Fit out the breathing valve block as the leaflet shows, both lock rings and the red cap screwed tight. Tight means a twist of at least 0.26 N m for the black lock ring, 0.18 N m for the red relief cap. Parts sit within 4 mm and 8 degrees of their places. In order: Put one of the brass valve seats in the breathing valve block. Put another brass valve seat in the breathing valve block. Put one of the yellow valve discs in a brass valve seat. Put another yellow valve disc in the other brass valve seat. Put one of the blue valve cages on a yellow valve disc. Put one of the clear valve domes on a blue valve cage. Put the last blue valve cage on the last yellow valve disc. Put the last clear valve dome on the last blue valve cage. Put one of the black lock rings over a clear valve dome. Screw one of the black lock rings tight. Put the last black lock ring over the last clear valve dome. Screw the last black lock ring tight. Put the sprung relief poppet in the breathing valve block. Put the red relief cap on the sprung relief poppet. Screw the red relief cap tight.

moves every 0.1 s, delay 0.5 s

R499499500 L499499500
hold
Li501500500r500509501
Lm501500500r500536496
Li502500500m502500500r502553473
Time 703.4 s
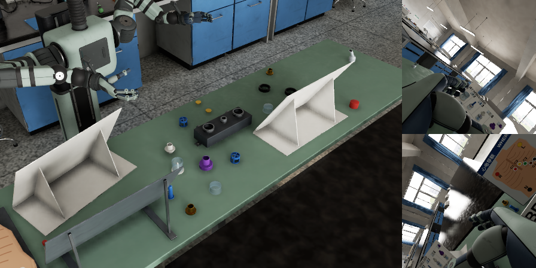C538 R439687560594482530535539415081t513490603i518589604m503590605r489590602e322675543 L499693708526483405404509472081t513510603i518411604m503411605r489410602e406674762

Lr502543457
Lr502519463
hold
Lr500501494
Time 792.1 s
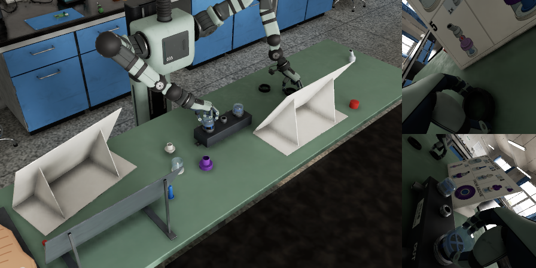C538 R508746584526597501596474507039t512512604i521564605m505564605r492537547e419659576 L609770674500600500406500535054t512495605i520428605m505429606r492466555e566659709

R499500501 L499498500r500500498
R499502501 L499493500
R499504501 L499485501500500499500r500499498
R498505500 L498477502499500496500
R498505500 L498471503497500493500
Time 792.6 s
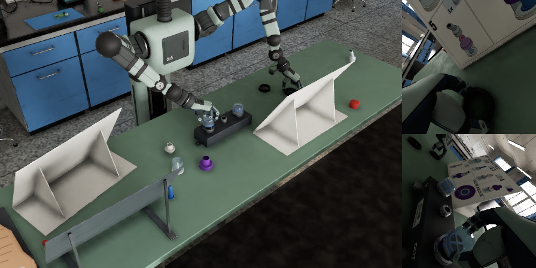C538 R508746584526597501596474507039t512512604i521564605m505564605r492537547e419659576 L609770674500600500406500535052t512493605i520429606m505430605r492466551e566659709

R498504500 L500465507496500490500r500499498
R499503501t501511499i499495500m500494499 L502462513495500486500e481480516
R499502501t500504500i500498500m500498500 L505465523495500486500e480480510
R499502500t500499500i500501500m500501500 L508473530496500488500e484485504
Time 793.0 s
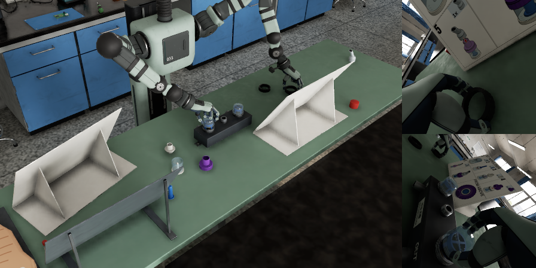C538 R508748584526597501596474507039t512512604i521564605m505564605r492537547e420660575 L610764674502600499406502535052t512493605i520429606m505430605r492465549e564654710

L507491525497500491500e498498499
R500499500i500501500m500501500 L505507516498500495500e510509497
R500493500t500499500i500501500 L503509508499500498500e510509498
R500484500t500497500i500503500m500503500 Le504504499
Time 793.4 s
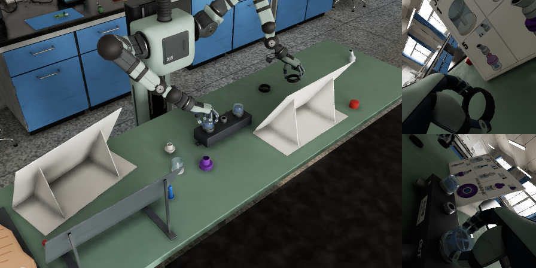C538 R508749585526597502596474507039t512512605i521564605m505564605r492537547e420661574 L611750678518598493408520534051t512493605i520429606m505430605r491464547e557648716

R499472501500502499500t500494500i500506500m500507500r500499502 L498500501
R500463502500505499500t500503500i499497500m500497500r500497509
R506459504500511498500t500507500
R513459506500516498500t500511500
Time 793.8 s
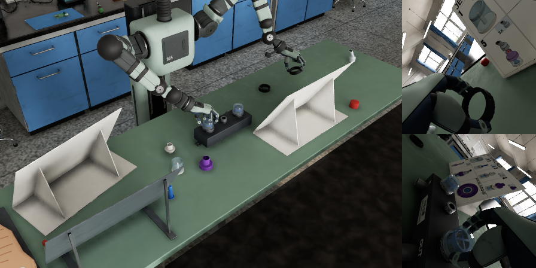C538 R508749584526597502596474507043t512510604i521566605m505566606r492537547e420662574 L614748687529595489411531533051t512493605i520429606m505430605r492464547e555645717

R523464510500518498500t500505500i500495500m500495500
R529472512500517497500t500504500i500496500
R525491511499512498500m500497499
R516508507499507499500t501508498i499496499m500495498r500500498
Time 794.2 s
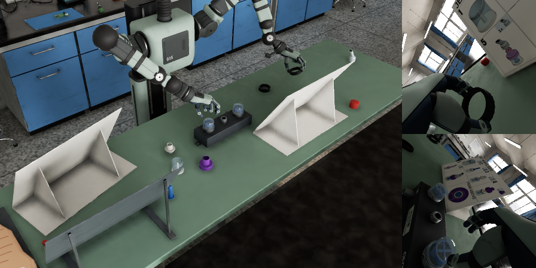C538 R509736585527596500596473501046t512509605i520567606m505567606r492534552e417655579 L614748687530595489411532533051t512493605i520429606m505430605r492464547e556646717

R506509503500503499500t500501500i500499500m500499500r500500499
Rr500500501
Rm500502501r500500501
Rt500499500
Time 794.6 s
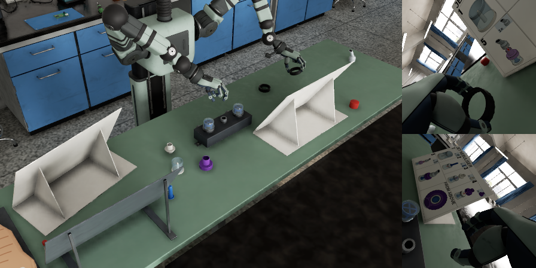C538 R520723589530595492592469476031t512517605i520561605m505561605r492534556e428640593 L615748688529595489411531533051t512493605i520429606m505430605r492464547e556646717

hold
hold
B498496495
B491486482
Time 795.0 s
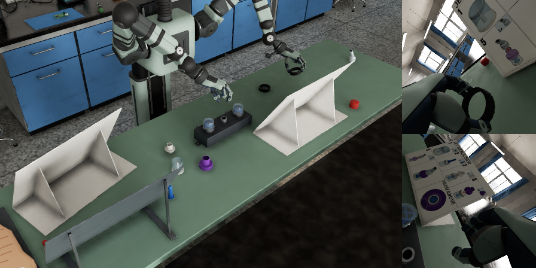C538 R522726590530595491591469474028t512519604i520560605m505559605r492534555e433640593 L614748687529595489411531533051t512493605i520429606m505430605r492464547e556646717

L496497499500500499500 B482474466
B475464454
B473460449
B475463453
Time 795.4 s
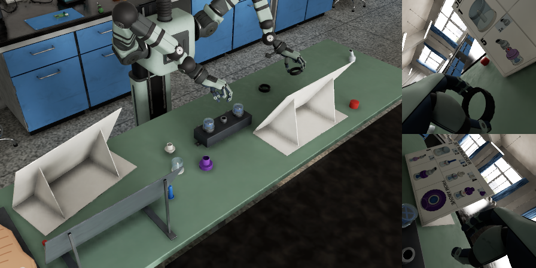C538 R522726590530595491591469474029t512518604i520560605m505560605r492534556e433640593 L615748687529595489411531533051t512493605i520429606m505430605r492464547e556646717

B482473465
B491487483
Lt500485498r500499500
R507501501
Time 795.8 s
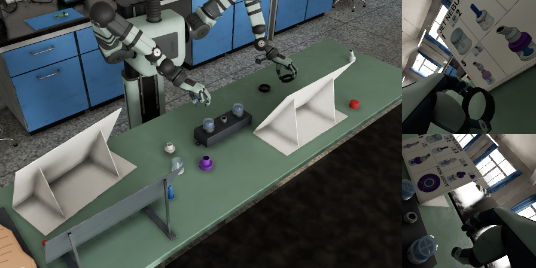C538 R495726581529595488588469464029t512518604i520560605m505560605r492534556e411640594 L598748668528595486415532543051t512493605i520429606m505430605r492464547e546646706

hold
hold
hold
hold
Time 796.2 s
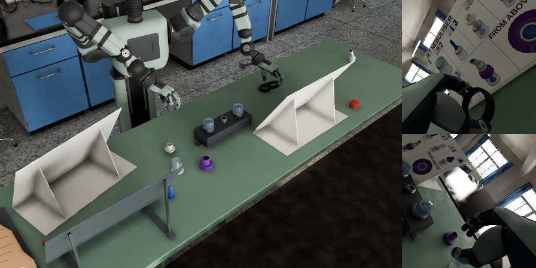C538 R474725577528595485584468456029t512518604i520560605m505560605r492534556e388640598 L584748654527595483420532550051t512493605i520429606m505430605r492464547e534647694

hold
hold
hold
R495488492500501500500 L489499490500495501500e491494468
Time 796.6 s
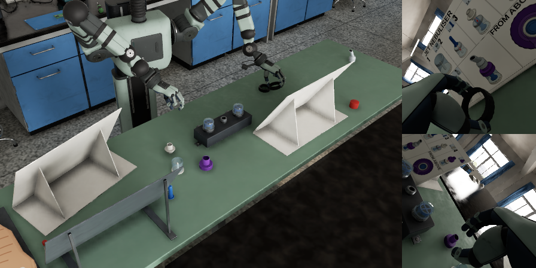C538 R475726577528595486584469456029t512518604i520560605m505560605r492534556e388640598 L585748654527595483419532550051t512493604i520429606m505430605r491463547e534646695

R492476483500503499500 L478499478501491502500e480490441
R490468478500505499500 L472496470502488502500
R490464478500506499500 L472492468501486502500
R491460479500507499500 L471487468500484501500e451496442
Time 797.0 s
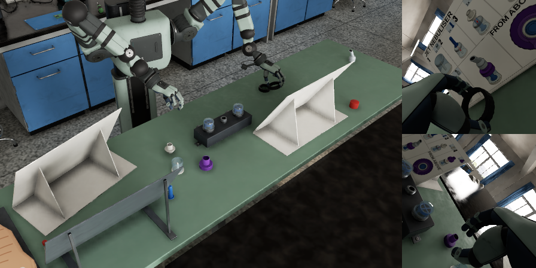C538 R476726577528595485584469456029t512518604i520560605m505560605r492534556e388640598 L585748654527595483419532550051t512493604i520429606m505430605r491463547e534646694

R491456477499508500500 L468483467500483499500e442499446
R489456474499508500500 L465480468500483500500e439499459
R488460470499507499500 L464479468500483502500e445496477
R490477474500505499500 L465481470500485506500
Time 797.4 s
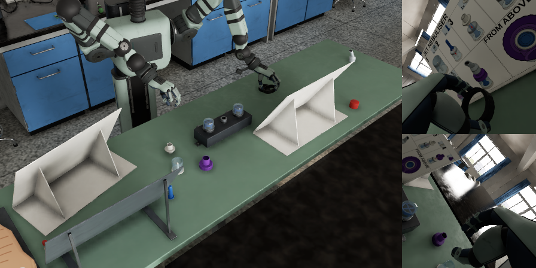C538 R473715569528595484582468452029t512518604i520560605m505560605r492534556e383638601 L576748644526596489412529538051t512493604i520429606m505430605r491463547e525643675

R493500482500503500500 L467484472501488512500
R497510491499502500500 L470488474501490515500
L470493476500492516500
L475502481499494514500
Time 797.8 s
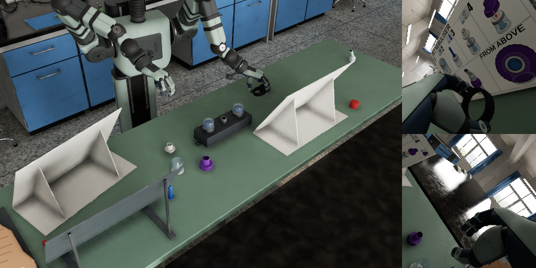C538 R469696558526594480575467443029t512518604i520560605m505560605r492534556e377634608 L562740630528596496405528515051t512493604i520429606m505430605r491463547e501641653

R500499502 L483513488499496509500
L491514495500498504500
L497506498
hold
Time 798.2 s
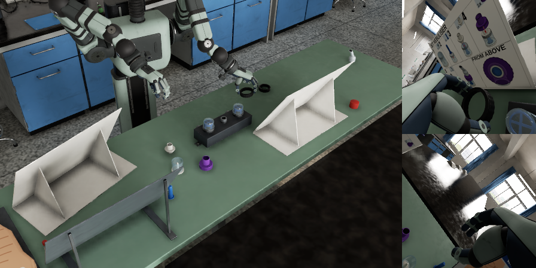C538 R466696550526594479573466440029t512518604i520560605m505560605r492534556e376635606 L545734616509600500400509496051t512493604i520429606m505430605r491463547e488637654

L500499502
Lt502485499i499508499m501507499
hold
hold
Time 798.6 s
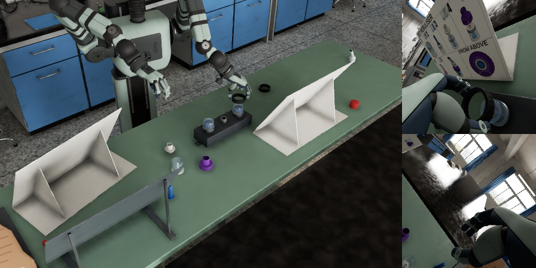C538 R466695550526594479572466440029t512518604i520560605m505560605r492534556e376635606 L540738612500600500400500492051t512493604i520429606m505430605r491463547e490639651

hold
R500499502
hold
hold
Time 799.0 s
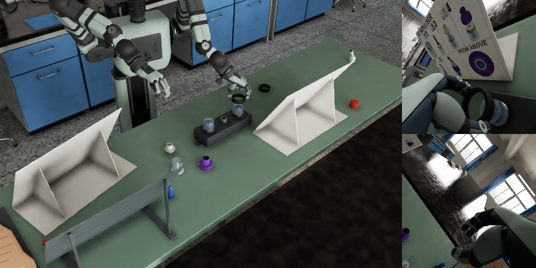C538 R466695551526594478572466440029t512518604i520560605m505560605r492534556e376635606 L540738612500600500400500493051t512493604i520429605m506430605r491463547e490639651

L500501501
L501509502
L502516503
L501516503
L500512502
L500508502
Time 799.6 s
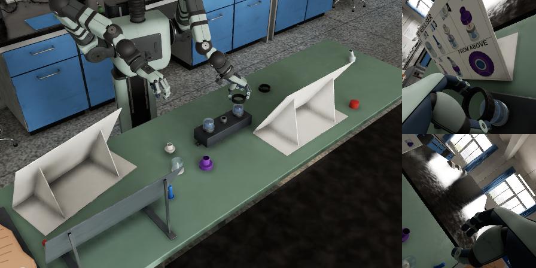C538 R466695551526594479572466440029t512518604i520560605m505560605r492534556e376635607 L540738612500600500400500493051t513493604i520429605m506430605r491463547e490639651

L500507501
L500508501
L500508501
L500507501
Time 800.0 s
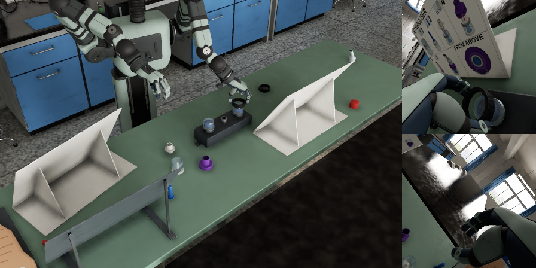C538 R466695551526594479573466440029t512518604i520560605m505560605r492534556e376635607 L541745612500600500400500493051t513493604i520429605m506430605r491463547e492642648

L500507501
L501506502
L501506503
L501507502
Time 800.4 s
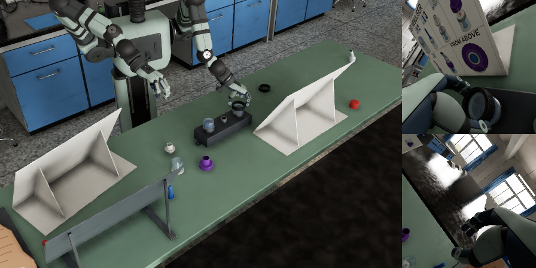C538 R466695551526594479572466440029t512518604i520560605m505560605r492534556e376635607 L541749613500600500400500493051t513493604i520429605m506430605r491463547e493644645

L500507502
L500506501
L500505501
L500505502
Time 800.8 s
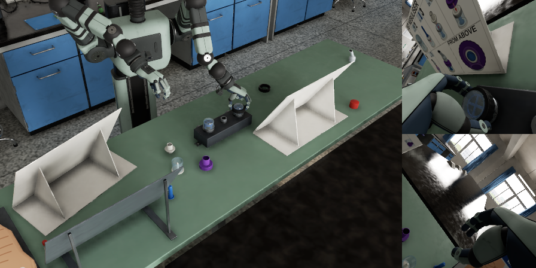C538 R466695551526594479572466440029t512518604i520560605m505560605r492534556e376635607 L541751613500600500400500493051t513493604i520429605m506430605r491463547e494646644

hold
hold
Lt500484499m499505500
Lt500480499i499508500m499506500
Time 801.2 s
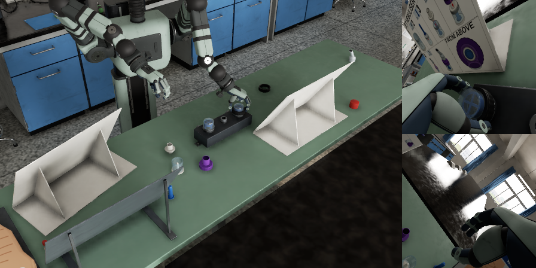C538 R466695551526594478572466440029t512518604i520560605m505560605r492534556e376635607 L541754613500600500400500493051t513493604i520429605m506430605r491463547e495647643

L500500501500505501500t501475497i499511499m499509499
L500499501500514501500t501474496i499512499m500510498
L500500501500529500500t501473496i499514499m500511498
R501499502 L500500501500542500500
L500499502499546500500
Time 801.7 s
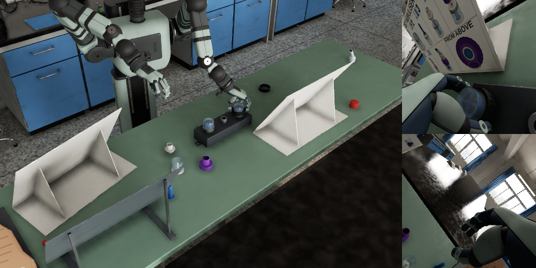C538 R466695551526594479572466440029t512518604i520560605m505560605r492534556e376635606 L541755613501600500400501493051t512494604i520430605m505431605r491463547e495648642

L500500502499545500500e535493527
L500500502500543500500
L500499502500543499500
L500499502500545500500
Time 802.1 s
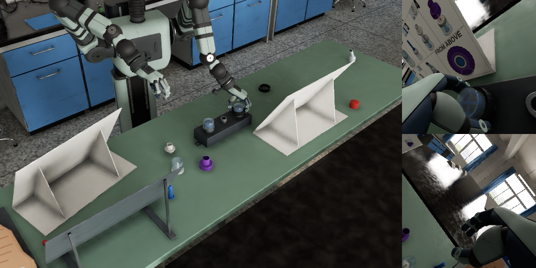C538 R466695551526594479573466440029t512518604i520560605m505560605r492534556e376635607 L541754613500600501403500525051t512493605i520429605m505431605r491463547e496646645

L500499502500547500500
L500499502500550500500i499515498m500513497
L500499502500550500500
L499499503500550500500t500476496
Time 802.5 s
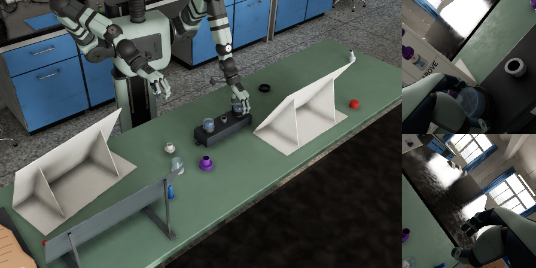C538 R466695551526594479572466440029t512518604i520560605m505560605r492534556e376635607 L541755613500600500440500580050t513492605i520429605m505430606r491463547e510642657

L499499503500551500500
L500499503500551500500t500478496
L500499504500550499500
L500499504500550499500
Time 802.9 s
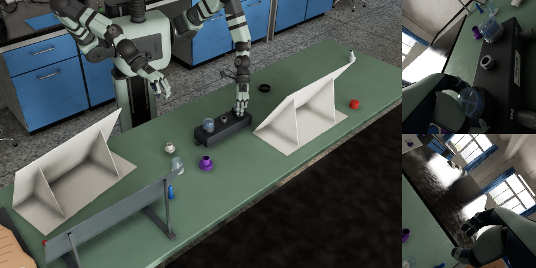C538 R466695551526594478573466440029t512518604i520560605m505560605r492534556e376635607 L541755612500600500509500600050t513492605i520428605m505430606r491463547e527647669

L500499504501550499500t502480497i499515499m501513498
L501499504501550499500i500514499
L501499504501550499500t504481498
L501500505501550499500i499513499
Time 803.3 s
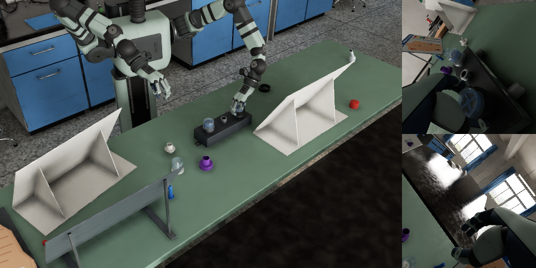C538 R466695550526594479572466440029t512518604i520560605m505560605r492534556e376635607 L541755612500600499575501566050t511491605i520428605m505429606r491463547e533656666

L501500505501550498500
L501500505502541498500
L502500504502521499500t506475496i499514498m500513497
L502499504501506499500t507474495
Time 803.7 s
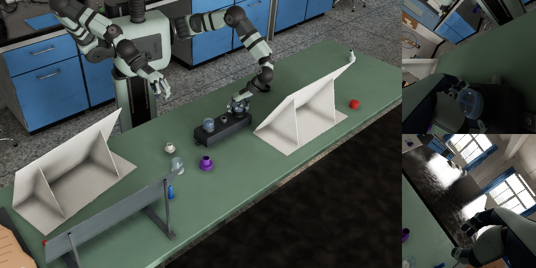C538 R466696550526594479572466440029t512518604i520560605m505560605r492534556e376635607 L541755612499600498600500495051t510491604i520428605m505429606r491463547e535667656

Lt506473495
hold
L500499502500500500500t507474496
hold
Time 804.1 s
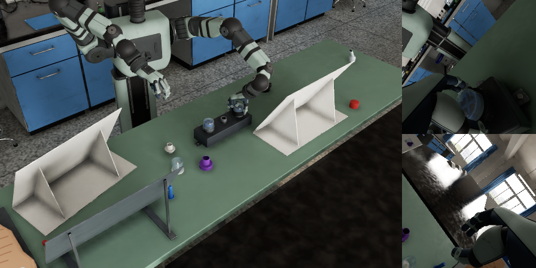C538 R466696550526594479572466440029t512518604i520560605m505560605r492534556e376635607 L540755612499600500577500436051t509493605i519430605m505430606r491463547e531676646

hold
hold
L499499502500500500500
hold
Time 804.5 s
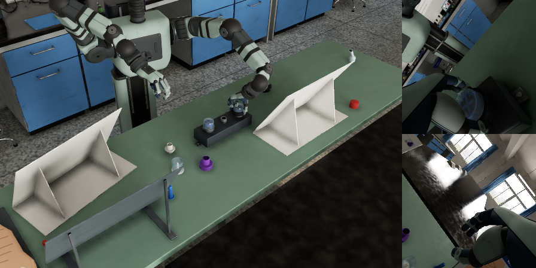C538 R466695550526594479572466440029t512518604i520560605m505560605r492534556e376635607 L540755612499600499575500434050t510493604i519430605m505430605r491463547e530676645

hold
L500499502
L499499502500500500500
hold
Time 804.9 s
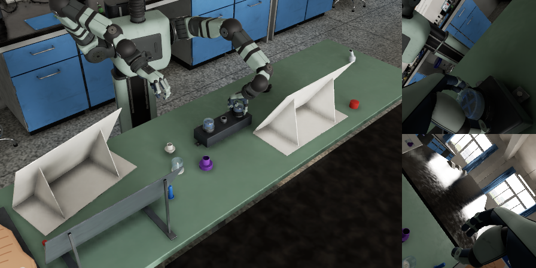C538 R466695551526594479573466440029t512518604i520560605m505560605r492534556e376635607 L540755612498600498575501434051t512493605i519430605m505431605r491463547e530677646

Lt502473496
hold
Lt501477497i499511499m500509498
L501499503502498498500t501490500i500505500m500504500
L503499505503496497500t501500500i500499500m500499500
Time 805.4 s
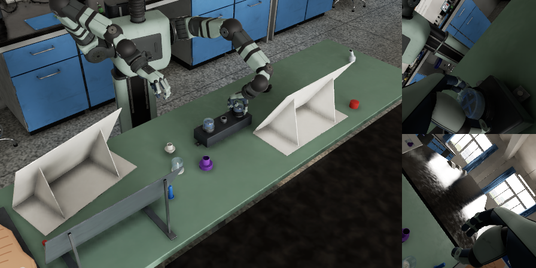C538 R466695551526594479573466440029t512518604i520560605m505560605r492534556e376635607 L540755612497600498575501434051t513493605i519430605m505431605r491463547e531677646

L503499504502496497500t501501500
L502499502i500499500
L501499501501490500500t502500500i500499500m501500500
L501499501501478500500t502502500i500498500m500499500
L501499501500465500500t501505500i500494500m500495500r500501502
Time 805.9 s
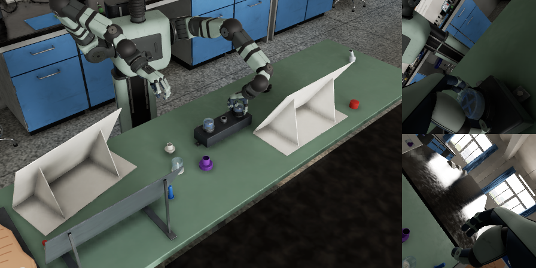C538 R466695551526594479573466440029t512518604i520560605m505560605r492534556e376635607 L540755612497600498575501434051t512494605i519430605m505431605r491463547e531677646

L499499500500454500500t500504500i500494500m500495499r500502505
L499498500500448500500t499502500i500497500m500496499r500502506
L499498501500448500500t499500500i500501500m500499500r500501505
L499499501500448501500t499499500m500501500r500501503
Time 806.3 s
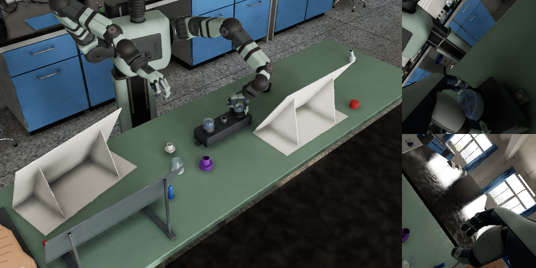C538 R466695551526594479573466440029t512518604i520560605m505560605r492534556e376635607 L541755612499600501584501446056t513496605i519427605m505427606r491463547e532675648

L499499501499447501500t500499500r500500502
L499499500499447500500m500501500
L499499500500448500500r500500501
L499499500500448500500
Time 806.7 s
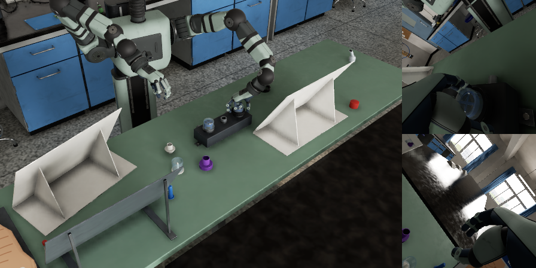C538 R467695551526594479573466440029t512518604i520560605m505560605r492534556e376635607 L541755612500600501600500503065t513499605i519422605m505422605r492466551e535668655

L499499500500448500500
L499499500500448500500
L499499500500450500500
L499499500500453500500e476489484
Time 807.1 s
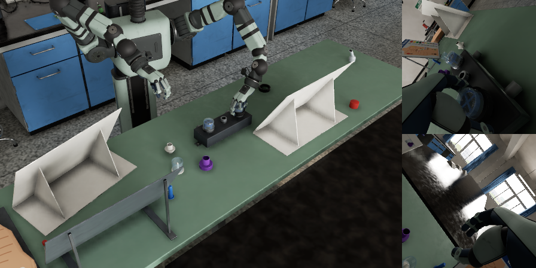C538 R466695551526594478573466440029t512518604i520560605m505560605r492534556e376635607 L541755612499600500566500575063t513499605i519423605m505423605r492466555e533655665

L499499499500456500500e478495482
L499499499500457500500
L499499500500457500500
L498500500500456500500
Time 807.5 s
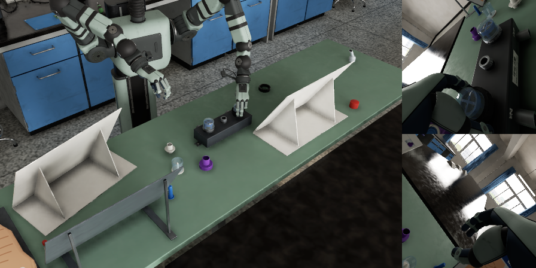C538 R466695551526594478573466440029t512518604i520560605m505560605r492534556e376635607 L541755613499600500491500600063t513499605i519423605m505423605r492466555e525646667

L498500499500453500500
L499501500500450501500t500499500i500502500m500501500
L500500500500463500500t500496500i500506500m500505500
L500500500500484500500t500495500i500506500
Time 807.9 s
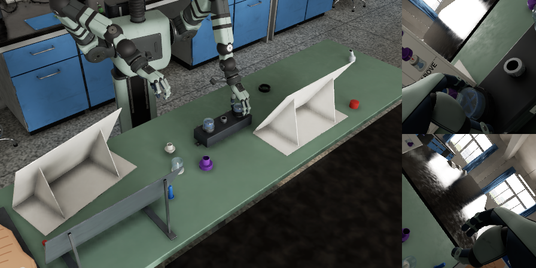C538 R466695551526594478573466440029t512518604i520560605m505560605r492534556e376635607 L541755613499600500424499565063t513499605i519423605m505423605r492466555e508643654

L500500501500495500500t500495500i500506500m500505500
Lt499500500i500501500m500505500
L499500501500505500500t500496500i500502500m500501500
L499500501500512500500t501486499i500507500m500505499r500500498
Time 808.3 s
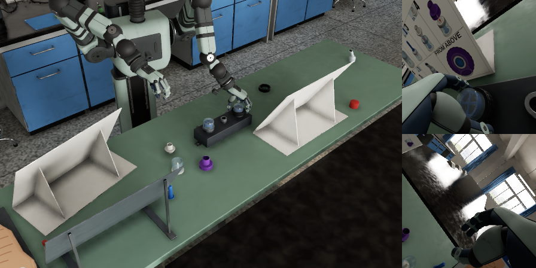C538 R466695551526594479572466440029t512518604i520560605m505560605r492534556e376635607 L541754613500600500400500507063t513498605i519424605m505423605r492466555e498646645

L499500501500528500500t501477498i499512500m500509499
L500499501500544500500t501475497i499514499m500511498r500500497
L500499501500548500500t501474496i499515498m500513497
L500499501499546500500t501475496i499516498r500500498e535493529
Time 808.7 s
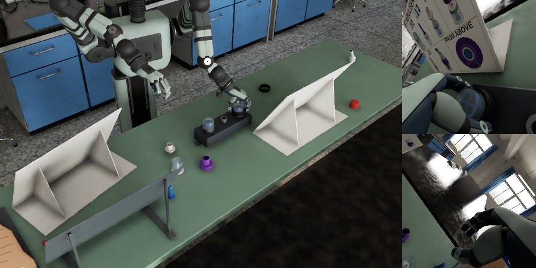C538 R466695551526594478573466440029t512518604i520560605m505560605r492534556e376635607 L541754612501600500400501492054t513496604i520429605m505429605r492466555e497648643

L500499501499544499500r500500498
L500499501500543499500m500512498r500500498
L500498501500544499500
L500499501500548499500r500499498
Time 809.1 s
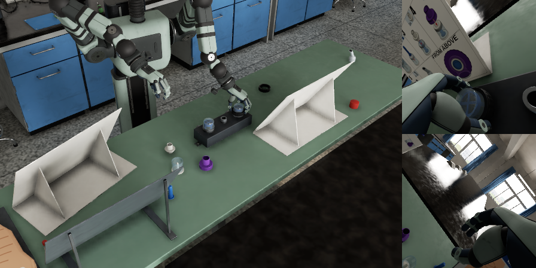C538 R466695551526594479572466440029t512518604i520560605m505560605r492534556e376635607 L541755612500600500406500533051t513493605i520429605m505429605r492466553e501644648

L500499501500552499500
L500499501500554499500
L500499501500555500500r500499498
L500499501500555500500
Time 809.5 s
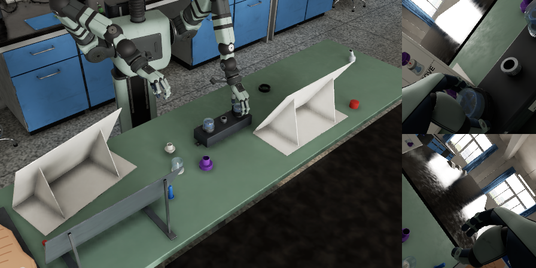C538 R466695551526594479572466440029t512518604i520560605m505560605r492534556e376635606 L541755612500600500455500589051t513493605i520429605m505430605r492466550e522644666

L500499502500555499500
L500499502500555499500
L501499502500554499500
L501499502501554499500
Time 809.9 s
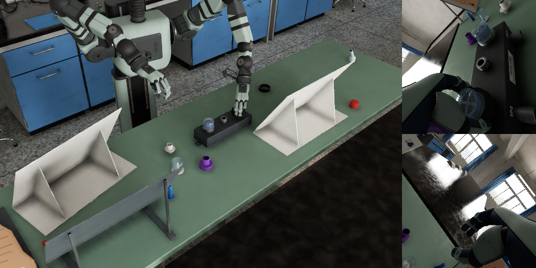C538 R466695551526594478573466440029t512518604i520560605m505560605r492534556e376635607 L541755612500600500521500598051t513493605i520429605m505430605r492465549e531649671

L500499502501555499500t500477496r500499500
L500499502501555499500t500478496i499515498
L501499502501553499500t501479497
L501499502501536499500t501480497m501512497
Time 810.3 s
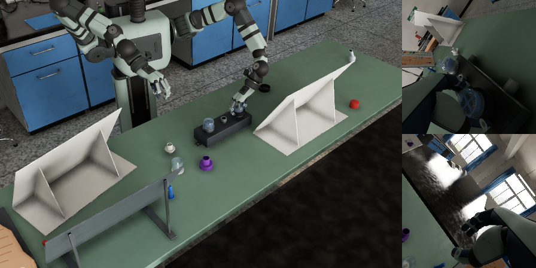C538 R466695551526594478572466440029t512518604i520560605m505560605r492534556e376635607 L541755612500600499587500549051t513492605i520429605m505429605r492464547e535660663

L500499502501514499500i499514499
L501499502501503499500t502481498m501511498
L501499502t503481498i498513499
L500500502500500500500
